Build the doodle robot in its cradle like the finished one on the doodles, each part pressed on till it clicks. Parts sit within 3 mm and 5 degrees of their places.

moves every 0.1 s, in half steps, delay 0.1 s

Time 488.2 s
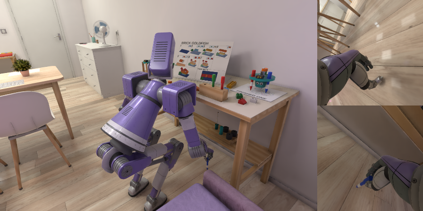C525 R585757527503600491584502554010t515535624i523561625m506560625r490543556e545670455 L424772580500593464596490474040t515481624i524426626m506426625r490460566e422656576

L503552474499506504500
L498552477499504504500
L497542485
L499530486
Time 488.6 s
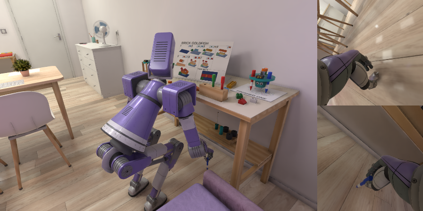C525 R585757527503600491584502554010t515535624i523561625m506560625r490543556e545670455 L424783575495593463595493470040t515481624i524426626m506426625r490460566e433665569

L499516494
hold
hold
hold
L500502500t500497500i500503500m500503500
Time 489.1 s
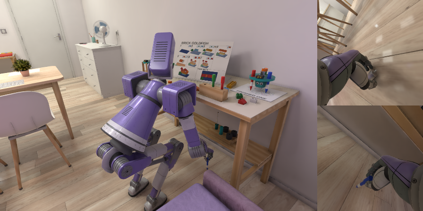C525 R585757527503600491584502554010t515535624i523561625m506560625r490543556e545670455 L424786574495593463595493470040t515481624i523426625m506426625r490460566e439668565

L501504498t500495500i500505500m500505500
Lm500505500
Lt500496500i501505500m500505500
Lt500497500i501505500m500505500
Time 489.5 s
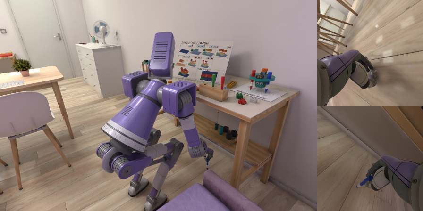C525 R585757527503600491584502554010t515535624i523561625m506560625r490543556e545670455 L423786574494593464595494470032t515476624i523428626m506431625r490460566e440668565

Lt500497500i501506500m500505500
Lt500497500i500507500m500505500
Lt500497500i500508499m500505500
Lt499496500i500509499m500506500
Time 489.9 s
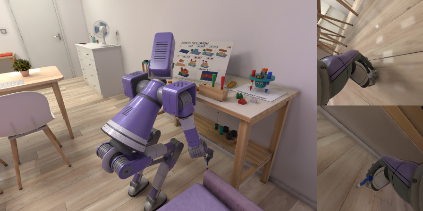C525 R585757527503600491584502554010t515535624i523561625m506560625r490543556e545670455 L423786574494593464595494470025t516473624i524430626m506436626r490460566e440668565

Lt499501500i500508499m500500499
Li500506500m500500499
L504500498i500507500
L505496497i500507499
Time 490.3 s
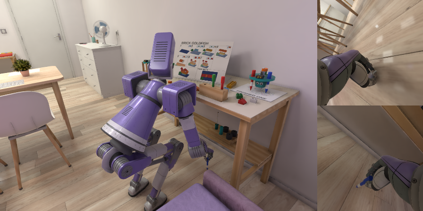C525 R585757527503600491584502554010t515535624i523561625m506560625r490543556e545670455 L423786574494593464595494470022t515474624i524437626m506437625r490460566e440668565

L503492497t501495499i500504498m500502499
L498490499t502486497i499505498m500505498r500499498
L499486502t502484496m500505498r500500497
L500480500t502488497r500500497
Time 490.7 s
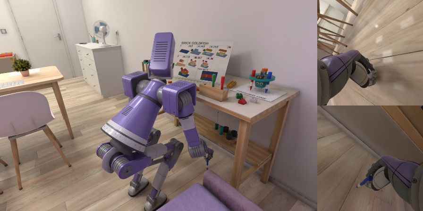C525 R585757527503600491584502554010t515535624i523561625m506560625r490543556e545670455 L424785573495593464595493470019t515473624i524439626m507439624r490459565e436667566

L498472499t501487497i498508497m499505498r500500497e466476526
L500470500t502486497i498510497m499506498r500500497
L500480500t502484496r500500497
Lt502485496r500500497
